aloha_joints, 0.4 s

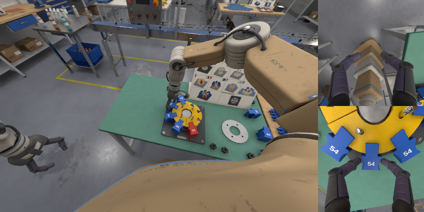R joints 93 17 -119 76 -63 9 23, 441 -215 82, -1 0 -100, -61 80 1, 48, tips 0 -33 145, 0 32 146. L joints 107 58 -117 130 -75 -2 -55, 289 347 152, 0 0 -100, 83 -56 0, 47, tips 0 32 146, 0 -32 146. Torso joints 581. Base. Head -17 54. Camera 87 -20 621, 55 -17 -82, -30 -95 0
[1.868, 1.020, -2.040, 2.265, -1.306, -0.029, -0.963, 0.38, 0.000, 0.032, 0.146, 0.000, -0.032, 0.146, 1.622, 0.305, -2.076, 1.335, -1.101, 0.158, 0.405, 0.38, 0.000, -0.033, 0.145, 0.000, 0.032, 0.146, 0.581, 0.000, 0.000, 0.000, -0.301, 0.950]

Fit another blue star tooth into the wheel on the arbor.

[1.868, 1.020, -2.040, 2.266, -1.306, -0.029, -0.962, 0.38, 0.000, 0.032, 0.146, 0.000, -0.032, 0.146, 1.703, 0.359, -2.030, 1.428, -1.176, 0.179, 0.461, 0.38, 0.000, -0.032, 0.146, 0.000, 0.033, 0.146, 0.581, 0.000, 0.000, 0.000, -0.299, 0.950]
